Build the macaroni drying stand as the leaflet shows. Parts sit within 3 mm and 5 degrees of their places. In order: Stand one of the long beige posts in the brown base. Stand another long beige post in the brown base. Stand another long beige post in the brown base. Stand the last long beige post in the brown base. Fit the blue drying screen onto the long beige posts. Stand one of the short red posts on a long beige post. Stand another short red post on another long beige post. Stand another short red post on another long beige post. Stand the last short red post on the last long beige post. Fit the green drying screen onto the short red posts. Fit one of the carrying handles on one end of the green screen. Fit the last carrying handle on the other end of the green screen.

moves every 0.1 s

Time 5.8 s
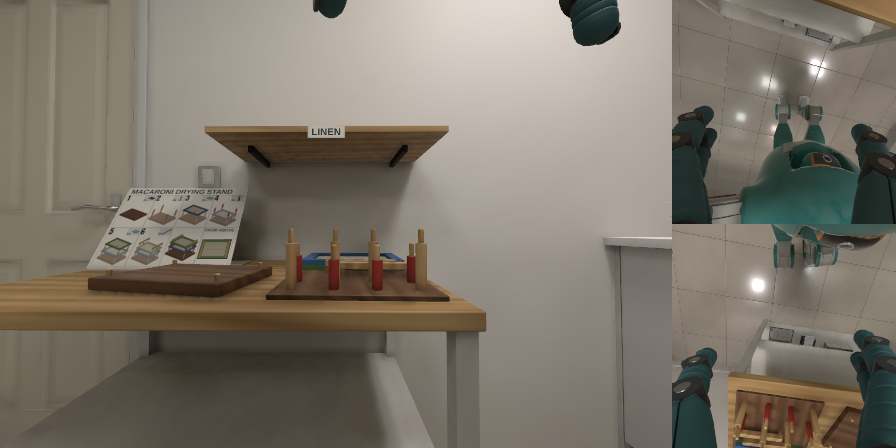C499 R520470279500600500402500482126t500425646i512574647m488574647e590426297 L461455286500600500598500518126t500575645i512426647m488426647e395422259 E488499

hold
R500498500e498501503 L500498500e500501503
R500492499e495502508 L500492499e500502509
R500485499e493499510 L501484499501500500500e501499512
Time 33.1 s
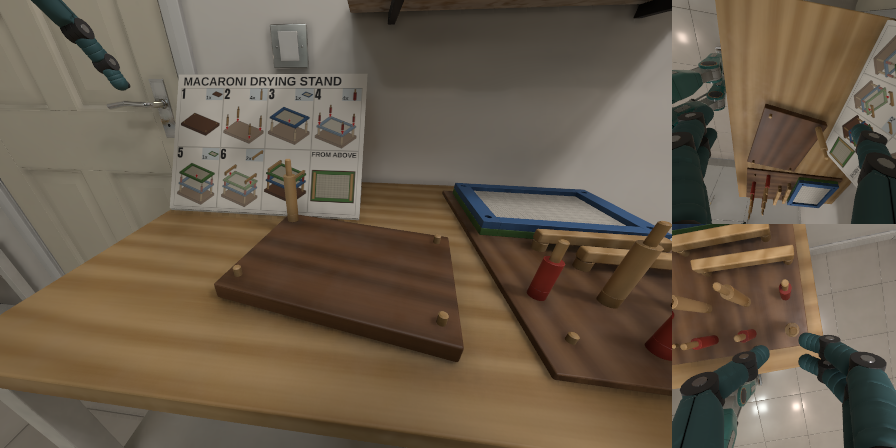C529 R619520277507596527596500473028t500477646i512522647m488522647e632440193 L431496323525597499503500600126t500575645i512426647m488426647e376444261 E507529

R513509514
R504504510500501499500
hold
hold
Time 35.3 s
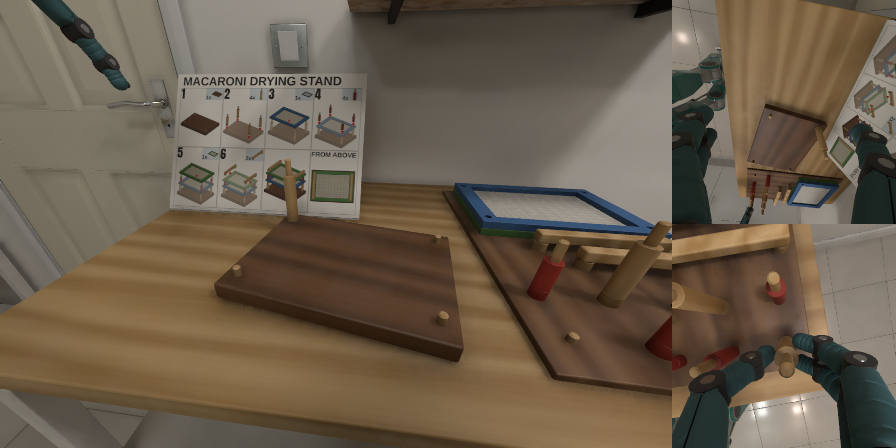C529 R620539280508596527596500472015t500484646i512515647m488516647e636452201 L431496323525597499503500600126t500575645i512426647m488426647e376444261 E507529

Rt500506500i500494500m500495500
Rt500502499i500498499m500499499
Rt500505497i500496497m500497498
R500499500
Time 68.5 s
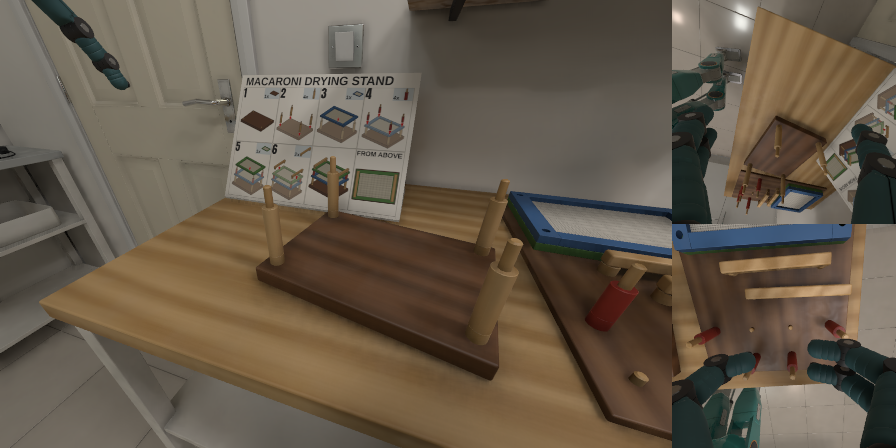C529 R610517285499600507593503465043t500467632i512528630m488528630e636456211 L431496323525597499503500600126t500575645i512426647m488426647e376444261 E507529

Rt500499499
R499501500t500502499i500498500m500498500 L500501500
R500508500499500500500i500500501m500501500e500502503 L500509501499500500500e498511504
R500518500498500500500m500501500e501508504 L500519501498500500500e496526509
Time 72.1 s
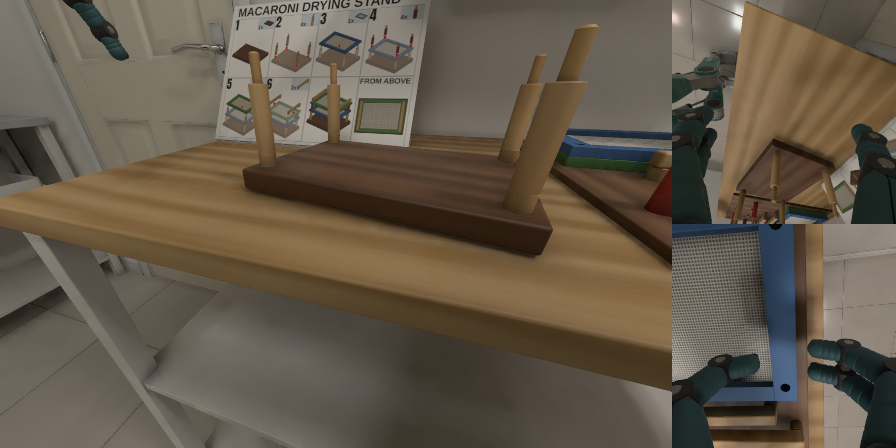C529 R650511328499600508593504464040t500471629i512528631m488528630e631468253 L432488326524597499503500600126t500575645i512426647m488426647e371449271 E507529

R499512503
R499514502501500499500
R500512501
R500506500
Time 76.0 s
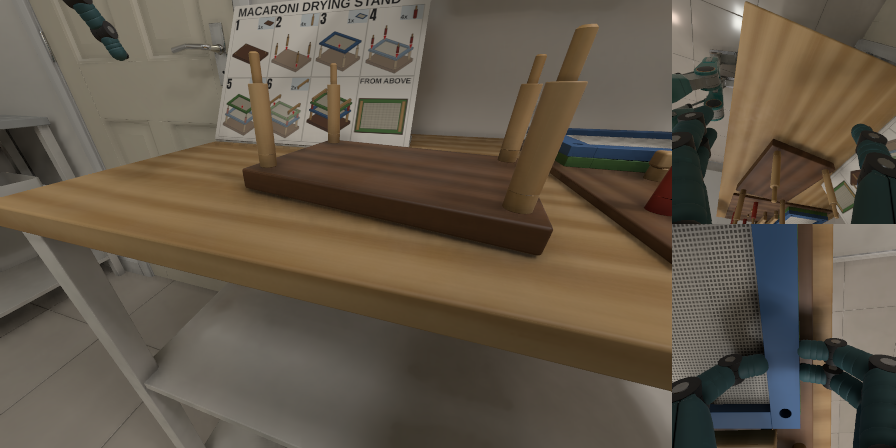C529 R650517329500600509593503465023t500479629i512518630m488518630e631471252 L432488326524597499503500600126t500575645i512426647m488426647e371449271 E507529

R500484500
R500481500501500502500
R499481496502500504500
R497483489502500504500
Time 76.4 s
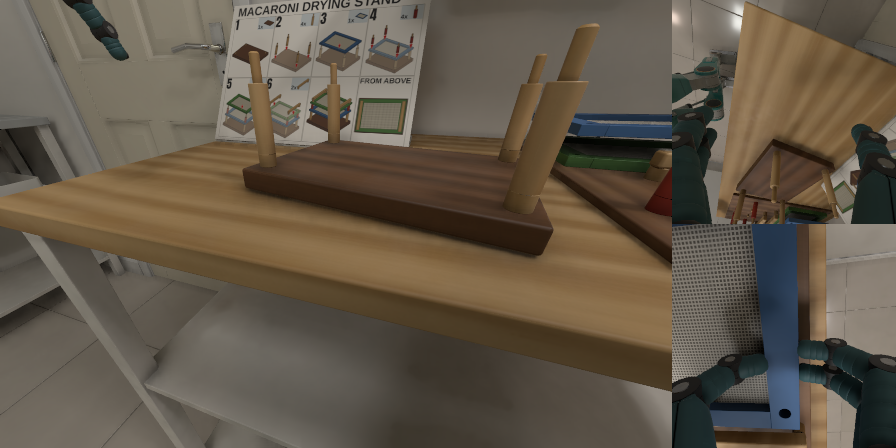C529 R649510327497599510593506465023t500478629i512518630m488518630e632468252 L432488326524597499503500600126t500575645i512426647m488426647e371449271 E507529

R495489479501500503500
R492495470
R489498463501501501500
R488499459
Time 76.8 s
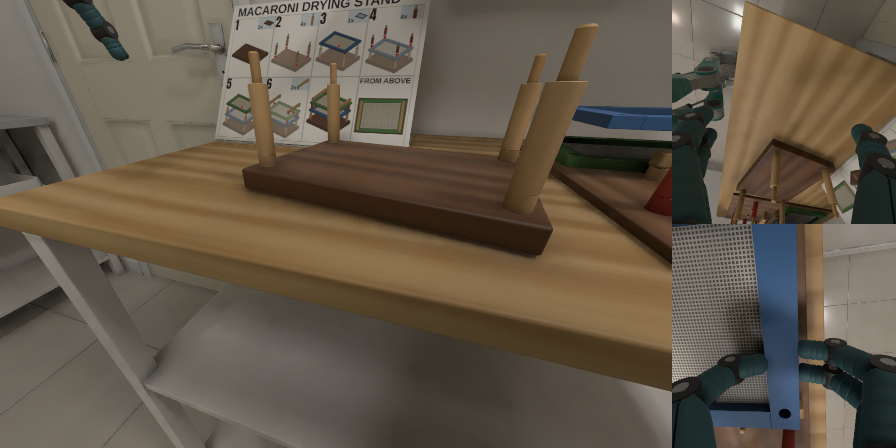C529 R645508314497599511593507464023t500478629i512518630m488518630e637463237 L432488326524597499503500600126t500575645i512426647m488426647e371449271 E507529

R488492459
R489480464
R486472471500499501500e482425473
R482470475e475431479
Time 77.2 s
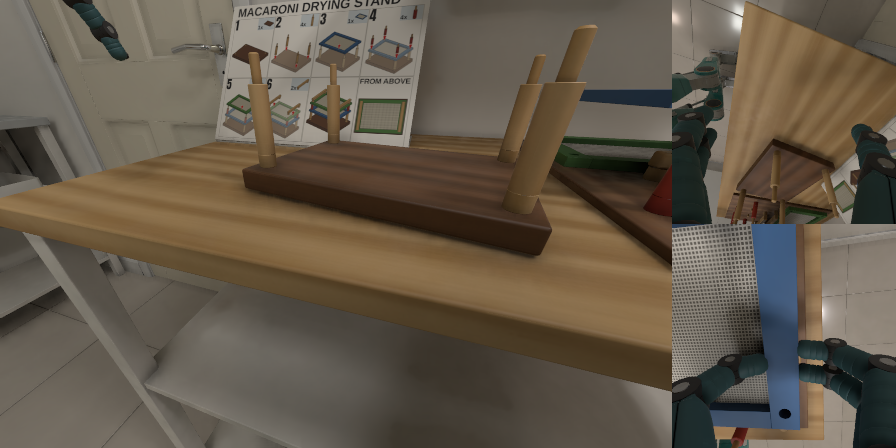C529 R639502300496599510593507465023t500478629i512518630m488518630e635437220 L432488326524597499503500600126t500575645i512426647m488426647e371449271 E507529

R479476476e476448480
R475487476
R474495479
R476499483
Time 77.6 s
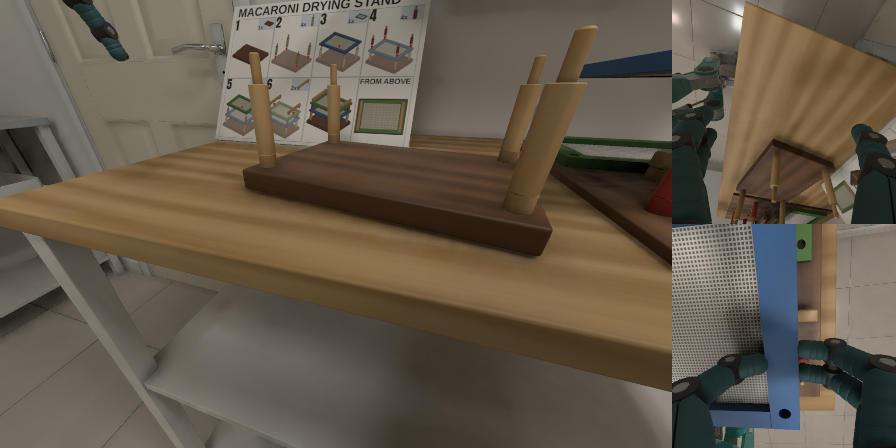C529 R627495289496599511593507464023t500478629i512518630m488518630e625418212 L432488326524597499503500600126t500575645i512426647m488426647e371449271 E507529

R480501487
R486501491
R492501494
hold
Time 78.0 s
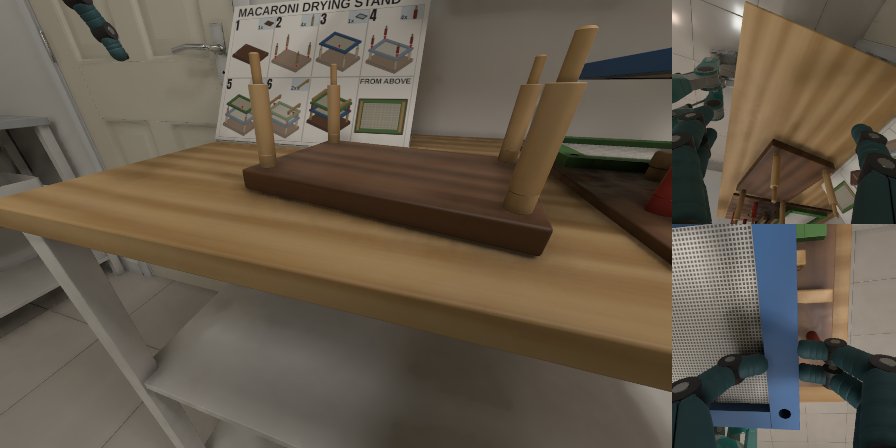C529 R622496285496599510593508464023t500478629i512518630m488518630e622414209 L432488326524597499503500600126t500575645i512426647m488426647e371449271 E507529

R499500500
hold
Rt500514491m500488495
R500496500501500501500 L500497500
R500489500e503496496 L500490500501500500500e500496500
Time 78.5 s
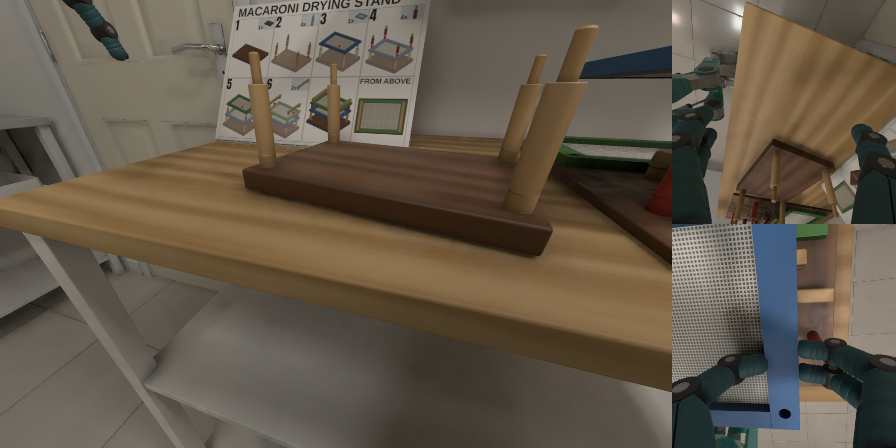C529 R622496285495599511593508464023t500478629i512518630m488518630e622414208 L432487326524597499503500600126t500575645i512426647m488426647e371449271 E507529

R500481500e506491495 L500481499e500490500
R500475500502500500500e507486494 L500474499501500500500e501485500
R500472500e507485494 L500471500501500500500e502483501
R500472500e508486495 L500473500e503481500
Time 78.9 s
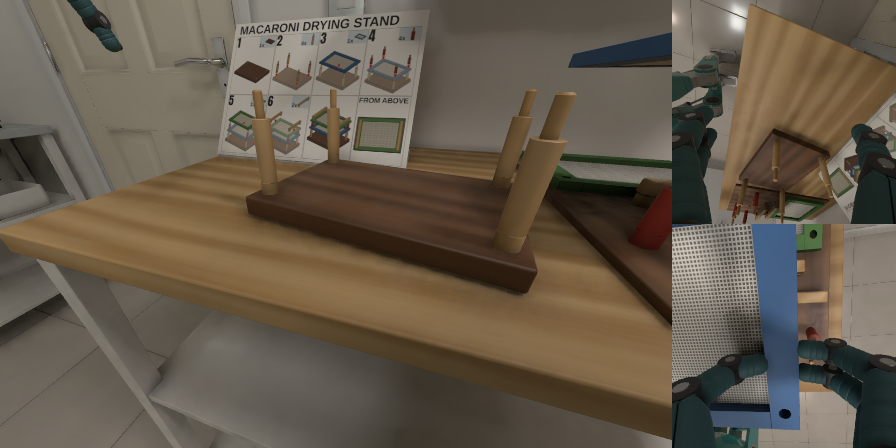C529 R622494284496599513593509464023t500478629i512518630m488518630e624418205 L431485325524597501503498600126t500575645i512426647m488426647e372453270 E507529

R500476499e510490496 L500476499e503481499
R500478500501500501500e511494495 L500478499500500500500e503482497
R500480500e513499496 L500480500e503483497
R500481499e516508497 L500481500e505483497
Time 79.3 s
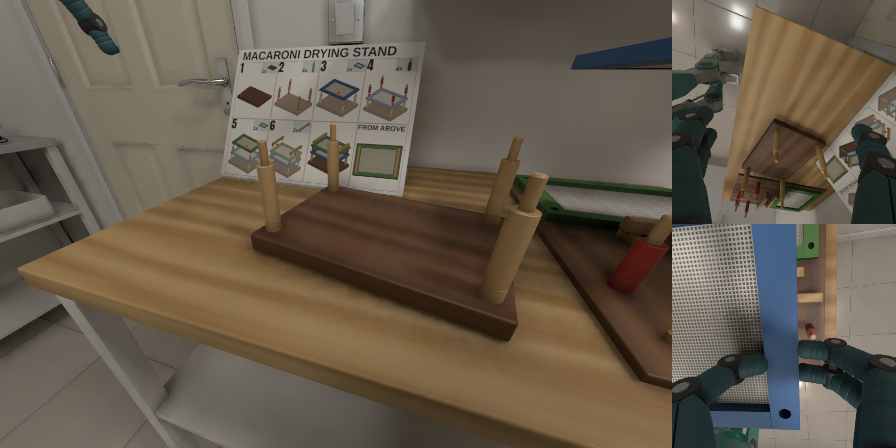C529 R622496282495599513593509465023t500478629i512518630m488518630e628428201 L431487323525597501503498600126t500575645i512426647m488426647e373457268 E507529

R500483500e521524499 L500484500e506484497
R500491501499500500500e522542506 L500492501499500500500e507487496
R500501501498500500500e514537509 L500503502498500501500e506495499
R500506501498501501500e505519506 L501507502498500501500
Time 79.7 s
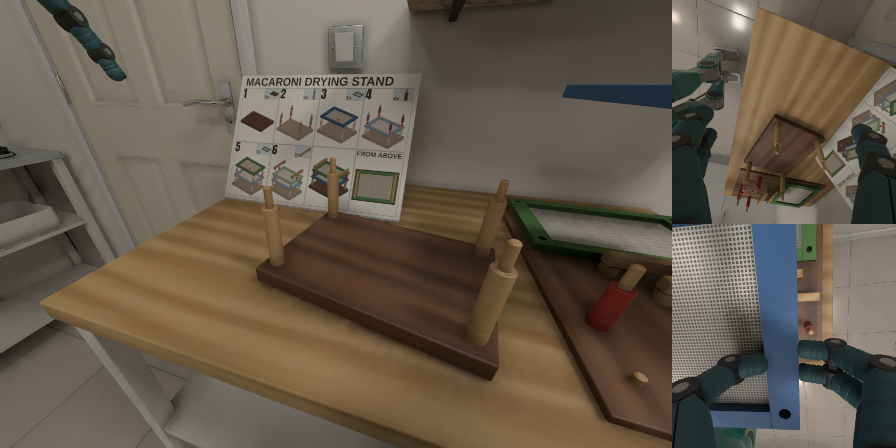C529 R622503282496599512593508465023t500479629i512518630m488518630e636453202 L431495323524597500503499600126t500575645i512426647m488426647e376463265 E507529

Re500503504
hold
hold
R492497502
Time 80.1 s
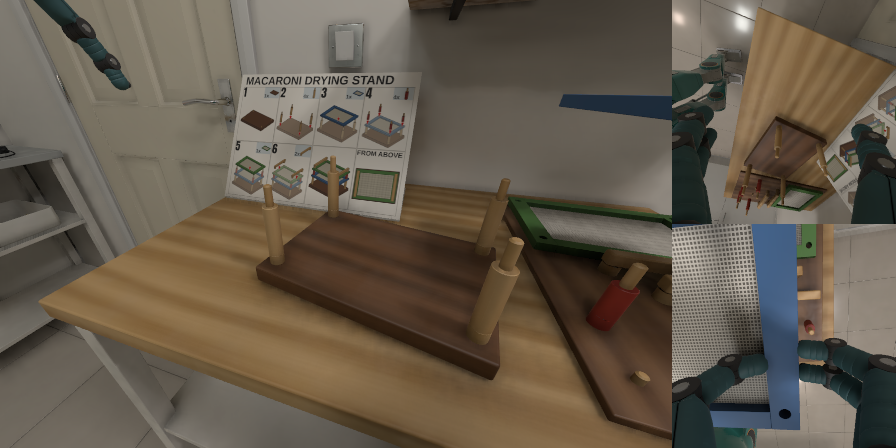C529 R622504282495599510593508464023t500479629i512518630m488518630e636453202 L431496323524597498503501600126t500575645i512426647m488426647e376463266 E507529

R482501504
R472503506500501500500
R464504508501502500500
R458505510501502501500
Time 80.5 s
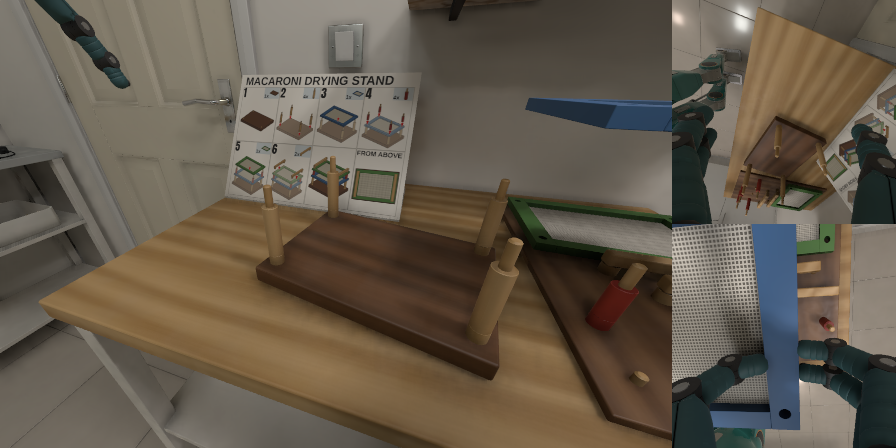C529 R613505284496599511593507463023t500479629i512518630m488518630e637460209 L431495323524597499503500600126t500575645i512426647m488426647e376463266 E507529

R455505510500502501500
R454505510500502501500
R453506510501502501500
R453506510501502501500
